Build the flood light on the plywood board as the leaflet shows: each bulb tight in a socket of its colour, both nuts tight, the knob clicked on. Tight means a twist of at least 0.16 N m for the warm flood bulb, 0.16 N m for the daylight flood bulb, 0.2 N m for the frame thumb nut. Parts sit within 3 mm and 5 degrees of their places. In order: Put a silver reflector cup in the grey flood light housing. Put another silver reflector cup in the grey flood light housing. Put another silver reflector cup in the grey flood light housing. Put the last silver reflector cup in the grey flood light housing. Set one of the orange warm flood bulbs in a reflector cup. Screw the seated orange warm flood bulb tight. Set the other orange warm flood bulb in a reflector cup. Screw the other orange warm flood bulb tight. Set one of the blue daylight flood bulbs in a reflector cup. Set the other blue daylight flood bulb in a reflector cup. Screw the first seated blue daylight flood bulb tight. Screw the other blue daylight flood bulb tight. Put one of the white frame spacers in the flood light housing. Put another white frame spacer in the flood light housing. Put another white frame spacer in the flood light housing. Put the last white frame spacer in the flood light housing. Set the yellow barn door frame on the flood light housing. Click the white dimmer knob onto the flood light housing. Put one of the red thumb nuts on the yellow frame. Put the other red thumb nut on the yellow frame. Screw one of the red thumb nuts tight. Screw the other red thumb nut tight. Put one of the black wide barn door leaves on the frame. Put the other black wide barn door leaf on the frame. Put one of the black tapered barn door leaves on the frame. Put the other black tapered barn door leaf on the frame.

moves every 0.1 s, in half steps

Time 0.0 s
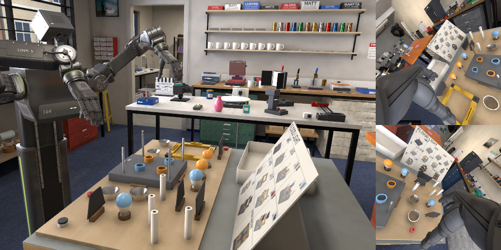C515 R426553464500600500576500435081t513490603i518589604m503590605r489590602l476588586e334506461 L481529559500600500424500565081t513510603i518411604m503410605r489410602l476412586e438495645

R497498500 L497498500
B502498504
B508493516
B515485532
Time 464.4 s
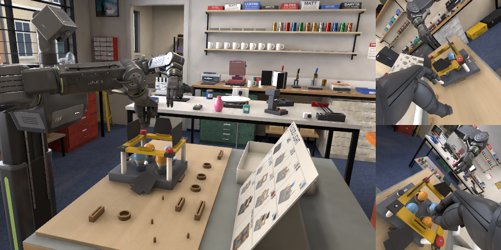C515 R466561479508600498528500596000t513535604i519544605m506542605r492535549l482534545e394523420 L484556555500600500500500600060t513497605i520424606m505425605r491466555l482467549e440525635

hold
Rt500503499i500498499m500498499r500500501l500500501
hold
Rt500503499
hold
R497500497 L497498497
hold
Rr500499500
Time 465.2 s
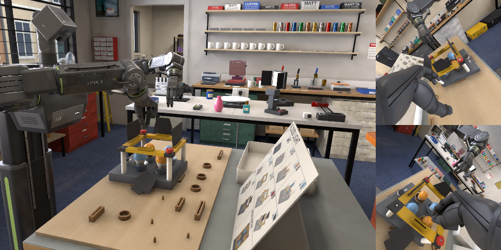C515 R466561478508600498528500596000t513535604i520543605m506541605r492535551l482534546e394523420 L484556555500600500500500600060t513497605i520424606m505425605r491466555l482467549e440525634

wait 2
Ri499499500
Rt499498501i500505502m499497498
Rt499484503i501518504m498491487r500500501
Rt500473503i499534502m498490473r500500502l500500501
Rt499465500i496537498m499496464r500500504l501499502
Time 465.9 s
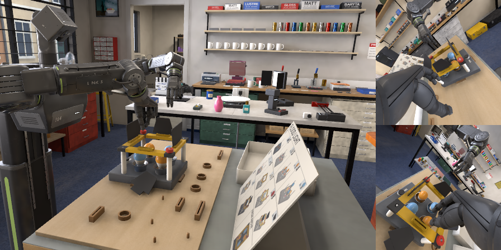C515 R466561478508600498528500596005t513528606i521554608m504536598r492534551l482534546e394523420 L484556555500600500500500600060t513497605i520424606m505425605r491466555l482467549e440525634

Rt500469497i493527496m501503471r500499504l500499503
Rt500478496i494516496m502504486
Ri496508497l500499502
Rm501501498l500500501
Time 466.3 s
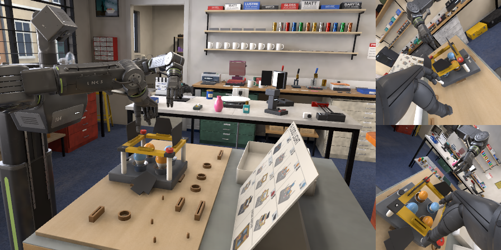C515 R466561478508600498528500596057t513492604i514587605m505535565r492533555l482533549e394523420 L484556555500600500500500600060t513497605i520424606m505425605r491466555l482467549e440525634

hold
R497496500t500502501i499497501m500501498
R496490496501508501500t500508501i499492497
R496486493506520505500t500511497i500488491
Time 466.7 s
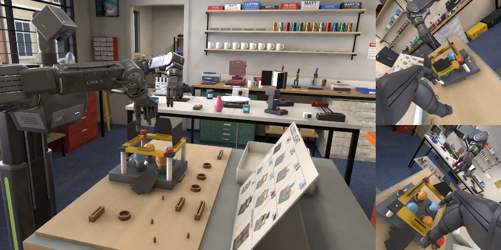C515 R466561478507600498530500595052t513493604i512579605m505536562r492533555l482533550e394523420 L484556555500600500500500600060t513497605i520424606m505425605r491466555l482467549e440525634

R494496486513538509500t500511494i500490489
R492514479517556514500i500498494e465500481
R489530473520570516500i500498495e454502476
R489538471522576518500e451504476
